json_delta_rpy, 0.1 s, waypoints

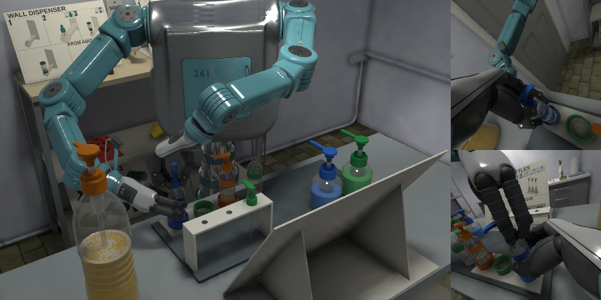R 537 -116 77, -41 73 -55, 87 50 1, 34, tips 15 21 124, 24 70 125, 7 71 125. L 534 -112 134, -1 -1 -100, 11 99 -1, 13, tips 16 -31 124, 24 -61 125, 5 -58 125. Base. Camera 1445 -40 707, -88 4 -48, 6 100 -2

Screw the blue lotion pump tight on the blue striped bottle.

{"right": {"position": {"x": 0.0, "y": -0.3, "z": 0.5}, "rotation": {"roll": 0.0, "pitch": 0.0, "yaw": 0.1}, "grip": 0.47, "thumb": {"thumb_x": -0.1, "thumb_y": -4.7, "thumb_z": 0.0}, "index": {"index_x": 0.1, "index_y": 5.3, "index_z": 0.1}, "middle": {"middle_x": -0.3, "middle_y": 5.3, "middle_z": 0.1}}, "left": {"position": {"x": 0.9, "y": 0.1, "z": -0.5}, "rotation": {"roll": 0.2, "pitch": -0.6, "yaw": 29.1}, "grip": 0.00, "thumb": {"thumb_x": 1.0, "thumb_y": -28.0, "thumb_z": -11.0}, "index": {"index_x": -3.8, "index_y": 17.1, "index_z": -7.2}, "middle": {"middle_x": 0.8, "middle_y": 10.3, "middle_z": -4.3}}, "base": {"forward": 0.2, "left": -0.1, "turn_left": 0.0}}
